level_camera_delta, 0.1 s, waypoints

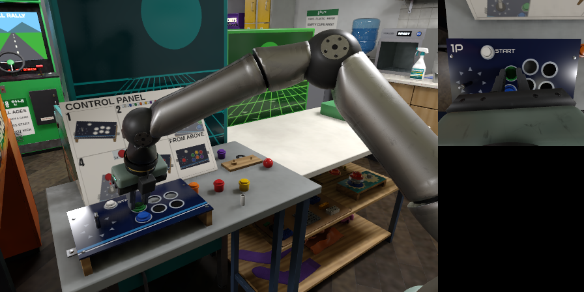R -198 387 593, -23 93 28, 79 0 62, 23. Base. Camera 456, 0 38 92, 100 1 0

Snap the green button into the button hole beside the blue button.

R500497501500500500477 B500500500
